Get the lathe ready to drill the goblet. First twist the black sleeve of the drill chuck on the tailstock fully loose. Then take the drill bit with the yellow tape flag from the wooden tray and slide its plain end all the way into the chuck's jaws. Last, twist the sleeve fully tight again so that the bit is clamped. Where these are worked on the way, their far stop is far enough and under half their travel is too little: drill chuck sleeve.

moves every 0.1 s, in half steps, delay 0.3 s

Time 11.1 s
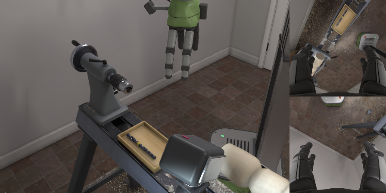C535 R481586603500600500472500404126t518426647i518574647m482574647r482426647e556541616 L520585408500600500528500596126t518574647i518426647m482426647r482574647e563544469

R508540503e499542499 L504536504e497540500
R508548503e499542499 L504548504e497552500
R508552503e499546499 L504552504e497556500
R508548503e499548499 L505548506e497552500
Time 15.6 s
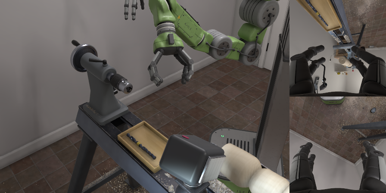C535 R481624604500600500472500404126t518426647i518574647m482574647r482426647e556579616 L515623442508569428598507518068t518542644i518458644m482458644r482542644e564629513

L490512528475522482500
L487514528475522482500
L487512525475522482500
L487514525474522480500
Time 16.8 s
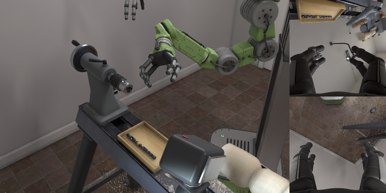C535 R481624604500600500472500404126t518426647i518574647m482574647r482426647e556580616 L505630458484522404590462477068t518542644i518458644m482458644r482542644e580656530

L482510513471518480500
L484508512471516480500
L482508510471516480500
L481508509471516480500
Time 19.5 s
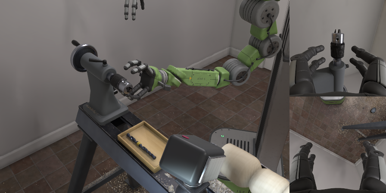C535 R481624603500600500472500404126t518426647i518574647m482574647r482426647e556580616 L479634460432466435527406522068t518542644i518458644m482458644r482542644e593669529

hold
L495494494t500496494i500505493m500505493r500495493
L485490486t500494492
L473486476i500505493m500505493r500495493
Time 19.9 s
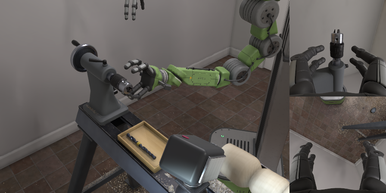C535 R481624604500600500472500404126t518426647i518574647m482574647r482426647e556580616 L479633460432466435527406522068t518542644i518458644m482458644r482542644e593669529

L465482470t500497496i500504493m500504493r500496493
L467484473i500505494m500505494r500495494
L478490482i500505496m500505496r500495496
L493492493t500499497i500505498m500505498r500495498
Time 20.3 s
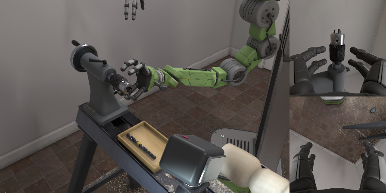C535 R481624604500600500472500404126t518426647i518574647m482574647r482426647e556580616 L475631457432465435527406522056t518536637i518464636m482464636r482536636e589668527

Lt500497496i500504499m500504499r500496499
Lt500496496i500505500m500505500r500495500
Lt500496498i500501500m500500499r500499500
Lt500496499m500500499
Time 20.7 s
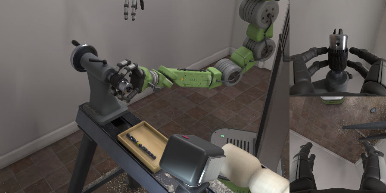C535 R481624603500600500472500404126t518426647i518574647m482574647r482426647e556580616 L470630453432466435527406522048t518534634i518470631m482470631r482530631e583666524

Lt500497500
Lt500494500i500500499
Lt500497499i500505498m500505499r500495498
L501498501502500496500t500492497i500515494m500515495r500486494
L501498501506500492500t500487494i500524489m500523490r500478490
L503498503511500488500t500485493i500525487m500524488r500476488
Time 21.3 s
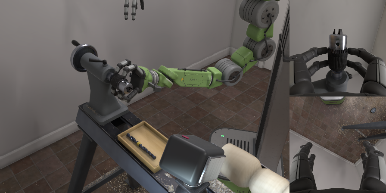C535 R481624603500600500472500404126t518426647i518574647m482574647r482426647e556579616 L470630453432466435527406522042t518528631i518470631m482470630r482529631e583666524

L504498502515500484500i500524488r500477489
L504498502518500478500
L506498500521500473500m500523489r500478490e510426505
L506498500524500470500e500452500
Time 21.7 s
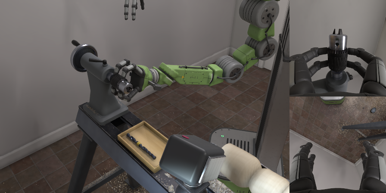C535 R481624603500600500472500404126t518426647i518574647m482574647r482426647e556580616 L470630453430472434522404518038t518527630i518472630m482472630r482527629e584661524

L504498502526500469500e489478497
L506498503526502469500e479484492
L504498504526502469500e474482489
L503498503526500469500e465478485
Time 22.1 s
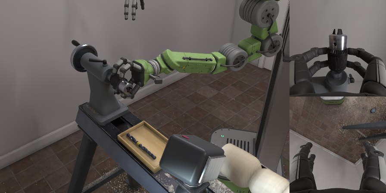C535 R481624604500600500472500404126t518426647i518574647m482574647r482426647e556579616 L470630453428495431504400503038t518527630i518472630m482472630r482526629e586648525

L504496504526500469500e459476481
L506496503524500470500e456474478
L504496502524500470500e452470476
L504496502524500470500e446466473
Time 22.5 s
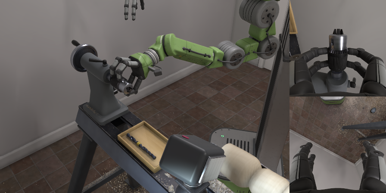C535 R481624603500600500472500404126t518426647i518574647m482574647r482426647e556579616 L470631453429524433481403485038t518527630i518472630m482472630r482526629e581644523

L504496504524500470500e445464472
L504496504524500470500e443458470
L503496503524500470500
R508500503 L503496503524500470500
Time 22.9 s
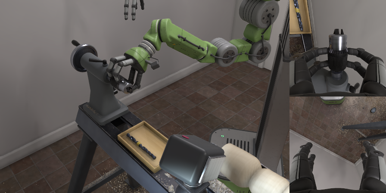C535 R481624603500600500472500404126t518426647i518574647m482574647r482426647e556579616 L470632453438550440461414468038t518527630i518472630m482472630r482526629e571638518

L503496503524500470500
L503494503524498470500
L503494503524498470500e452428471
L503494503524500470500
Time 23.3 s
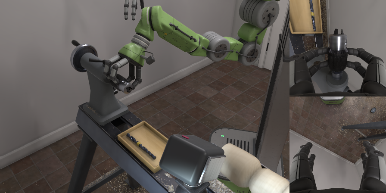C535 R481624603500600500472500404126t518426647i518574647m482574647r482426647e556579616 L471633453451572451443431455038t518527630i518472630m482472630r482527630e561627512

L503494503523500471500e452434468
L503494503520500474500
L503494503517500480500e462454475
L503494503512498486500
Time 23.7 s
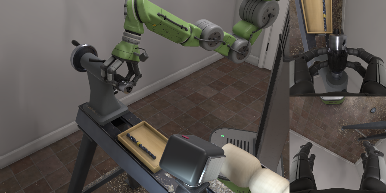C535 R481624603500600500472500404126t518426647i518574647m482574647r482426647e556579616 L471633453469589466431455444038t518527630i518472630m482472630r482526630e552612506

L503494503506498492500
L503494503502500496500e486492494
hold
hold
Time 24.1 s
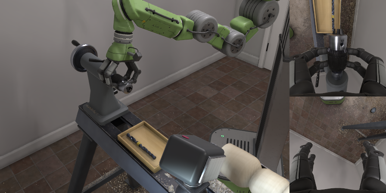C535 R481624603500600500472500404126t518426647i518574647m482574647r482426647e556579616 L472634454484596478425474439038t518527630i518472630m482472630r482526630e546602501

hold
Lt500492497i500513496m500513495r500488496
Lt500499500i500501500m500501500r500499500
L503494503t500501500i500499500m500499500r500501500
Lt500502500m500499500
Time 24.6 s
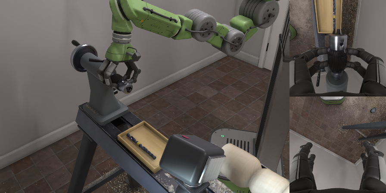C535 R481624603500600500472500404126t518426647i518574647m482574647r482426647e556579616 L472634454486597480424476439038t518527630i518472630m482472630r482526630e545602501

Lt500502499i500499499m500499499r500501499
Lt500502499i500498499m500498499r500502499
R508500503 Lt500506505i500494505m500494505r500507505
Lr500507506
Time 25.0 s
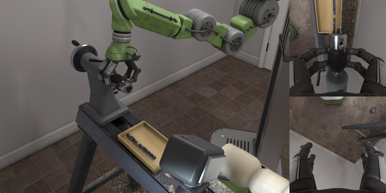C535 R481624603500600500472500404126t518426647i518574647m482574647r482426647e556579616 L472633454486597480424476439043t518529630i518470631m482470631r482529630e545602501

L504498499m500497504
Li500500501r500501501
L504498502499500501500
L504498502497500506500
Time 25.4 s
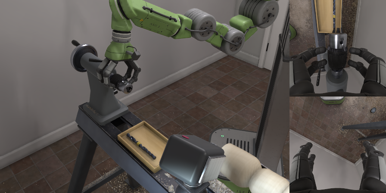C535 R481624604500600500472500404126t518426647i518574647m482574647r482426647e556579616 L472633454486597479424476439055t518535635i518464635m482464635r482535635e544601501

L504498502492500510500e503540506
L504496502488500514500
L503498503483500520500
L504498502480500526500
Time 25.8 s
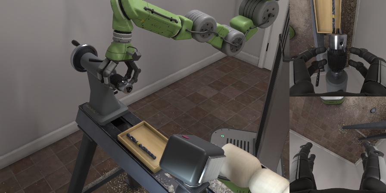C535 R481624603500600500472500404126t518426647i518574647m482574647r482426647e556579616 L471633454483596478425473439055t518535635i518464635m482464635r482536635e545603501

L506500503477500529500
L504498502476500530500
L503498503476500530500
L504498502476500530500
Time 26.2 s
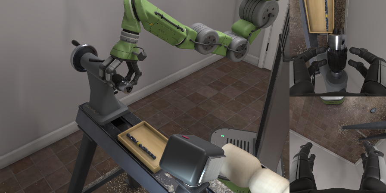C535 R481624603500600500472500404126t518426647i518574647m482574647r482426647e556579616 L471633454468588466431454444055t518535635i518465635m482464635r482536635e549617504

L503500500476500530500
L501500501476500530500
L503498503476500530500
L504498502476500530500
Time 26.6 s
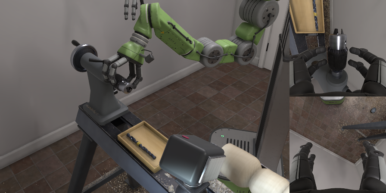C535 R481624604500600500472500404126t518426647i518574647m482574647r482426647e556579616 L471632453450572451444430455055t518535635i518465635m482464635r482536635e556634509

L503500500476500530500
L503500500476500530500
L503500500476500530500
L503498500474500531500
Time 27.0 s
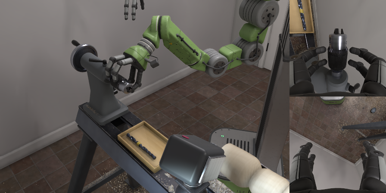C535 R481624604500600500472500404126t518426647i518574647m482574647r482426647e556579616 L471632453437550440461413469055t518535635i518465635m482465635r482536635e563649514

L501498501474498531500
L503500503476500530500
L501498501476500530500
L503500500474500531500
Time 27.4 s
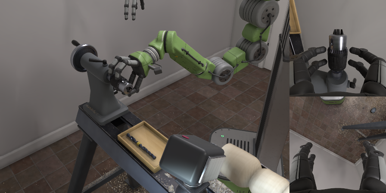C535 R481624603500600500472500404126t518426647i518574647m482574647r482426647e556579616 L470631453429523434482403486055t518535635i518465635m482465635r482536635e571661519

L503498500474500531500
L504500499476500530500
L503498500477500529500
L501500501480500523500
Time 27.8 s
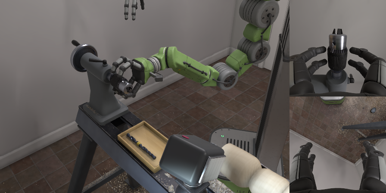C535 R481624604500600500472500404126t518426647i518574647m482574647r482426647e556579616 L470630453427495432504400503055t518535635i518465635m482465635r482536635e578670522

L501498501485500519500
L501498501489500512500
L503496500495500507500
L503496500498500504500
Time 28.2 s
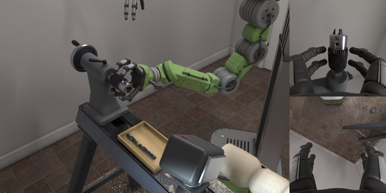C535 R481624603500600500472500404126t518426647i518574647m482574647r482426647e556579616 L470630453430472435522404518055t518535635i518465635m482465635r482536635e580676523

L504496502
hold
hold
hold
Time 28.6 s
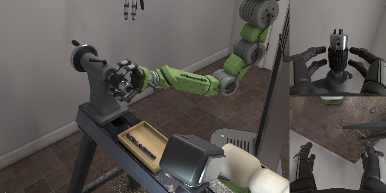C535 R481624603500600500472500404126t518426647i518574647m482574647r482426647e556579616 L470630453431466436527406521055t518535635i518465635m482465635r482536635e580679522

Lt500498498i500503496m500503496r500497496
L503498500500498500500t500494495i500505495m500505495r500495495
Lt500495496r500495496
Lt500498498i500504499m500504499r500495499
Lt500503502i500505500m500505500r500495500
Lt500504503i500505500m500505500r500495500
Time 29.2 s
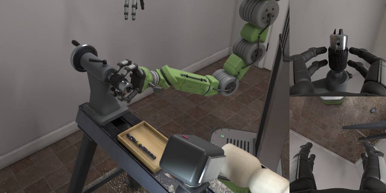C535 R481624603500600500472500404126t518426647i518574647m482574647r482426647e556579616 L470630453432466436527406521049t518532633i518468632m482468632r482533632e580679522

L503496500502500496500t500502502i500501500m500501500r500499500
L503496500505500493500t500493498i500509496m500510496r500490496
L504496502511500488500t500485494i500518491m500518491r500480491
L504496502514500482500t500483492i500524487m500524487r500475487
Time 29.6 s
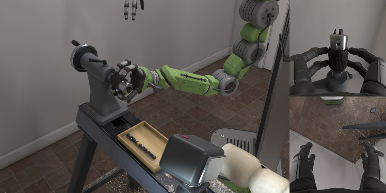C535 R481624604500600500472500404126t518426647i518574647m482574647r482426647e556579616 L470630453432466435527406521046t518533633i518472631m482471631r482529631e580679522

L504496502517500477500t500486494
L506496503521500473500r500477489
L506496503524500470500r500477490
L506496503526500469500
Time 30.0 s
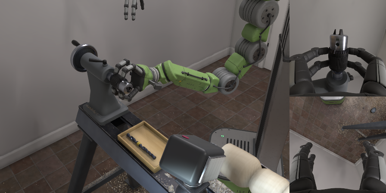C535 R481624603500600500472500404126t518426647i518574647m482574647r482426647e556579616 L470630452429476433519403515039t518528631i518473630m482473630r482528629e580676523

L506496503526500469500
L504496504524500470500
L504496504523500469500
L506496503524500467500
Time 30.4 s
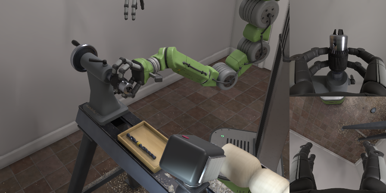C535 R481624603500600500472500404126t518426647i518574647m482574647r482426647e556579616 L470631452427503431498400498038t518528631i518473630m482473630r482527629e577669521

L504496502526500469500
L503496503524500470500
L504494504524500470500
L504494502526500469500
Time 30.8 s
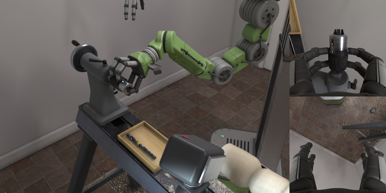C535 R481624603500600500472500404126t518426647i518574647m482574647r482426647e556579616 L470632452431531434476405481038t518528631i518473630m482473630r482528629e570659518

L503494503526500469500
L503494503524500470500
L503494503524500470500
L503494503524500470500
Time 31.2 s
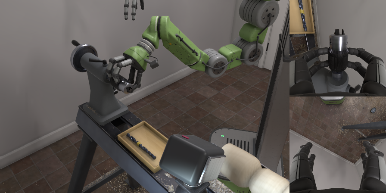C535 R481624603500600500472500404126t518426647i518574647m482574647r482426647e556579616 L471633453441557443456418464038t518528631i518473630m482473630r482527629e562647513

L503494503524500470500
L503494503524500470500t500488496i500523488r500477491
L501494501524500470500
L501494501523500471500
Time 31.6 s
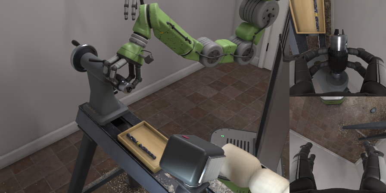C535 R481624603500600500472500404126t518426647i518574647m482574647r482426647e556579616 L471633453456578455440437451038t518528631i518473630m482473630r482527629e554631508

L501494501518500475500
L501494501517500480500
L501494501511500485500
L503494503508500490500e482476489
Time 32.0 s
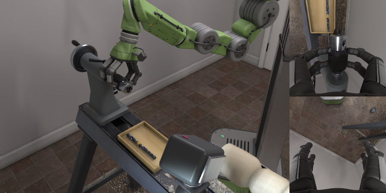C535 R481624603500600500472500404126t518426647i518574647m482574647r482426647e556579616 L472634454474592470429461442038t519528631i518473630m482473630r482527629e548614503

Lt500490497i500525485m500525485r500479492
hold
hold
Lt500492499i500520490m500520490r500484496
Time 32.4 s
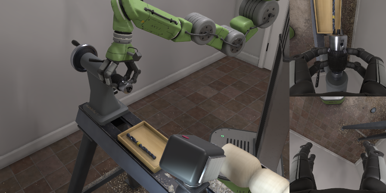C535 R481624603500600500472500404126t518426647i518574647m482574647r482426647e556579616 L472634454485596478425474439038t519527630i518473631m482472631r482526628e544605501

Lt500497499i500507497m500507497r500494499
Lt500501500i500500501m500499500r500499500
Lt500501500i500499500r500501500
Lt500502500i500499499m500499499r500501500
Lt500502500i500499499m500499499r500501500
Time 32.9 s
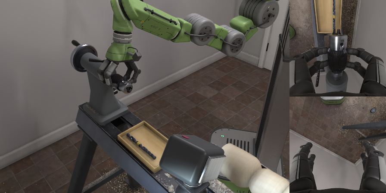C535 R481624603500600500472500404126t518426647i518574647m482574647r482426647e556579616 L472634454485597479425475439039t519527630i518472632m482472632r482527628e544605500

Lt500505503i500494502m500494503r500505504
Lt500507507i500492506m500492506r500509509
Li500494505m500494505
Lm500498503
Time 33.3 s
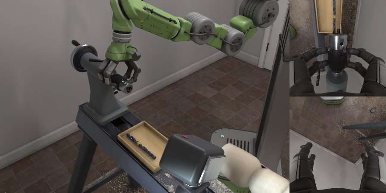C535 R481624603500600500472500404126t518426647i518574647m482574647r482426647e556579616 L472633454485597479425476439044t519529630i518470632m482470631r482529629e544604500

Lt500502501r500500501
Lt500501500i500501500
L504496502
hold
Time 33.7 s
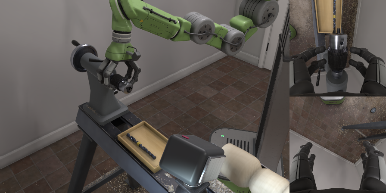C535 R481624604500600500472500404126t518426647i518574647m482574647r482426647e556579616 L472633454486597479425476439058t519536637i518462637m482462637r482538637e543604500

L504496502
L506490503
L507480505
L508466509
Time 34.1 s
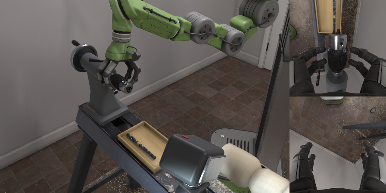C535 R481624603500600500472500404126t518426647i518574647m482574647r482426647e556579616 L472633454486597479425476439058t519537637i518463637m482463638r482537637e543604500

L511456512500498500500e493478501
L514442512501492501500e494468500
L517438509503484503500
L525448491505474506500
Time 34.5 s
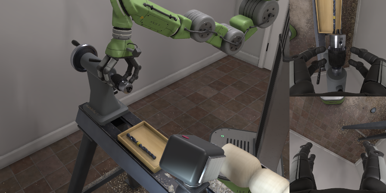C535 R481624603500600500472500404126t518426647i518574647m482574647r482426647e556579616 L472630454486597479425476439058t519537637i518463637m482463638r482537637e544602500

L533464471508468506500
L536482454508466506500
L537494448508464506500
L534500448507464507500
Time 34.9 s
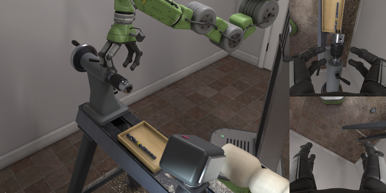C535 R481624604500600500472500404126t518426647i518574647m482574647r482426647e556579616 L475618455486597480433475430058t519537637i518463637m482463638r482537637e544594500

L534502448507464507500
L535502449507464507500
L534504451508464506500
L532512452507464505500
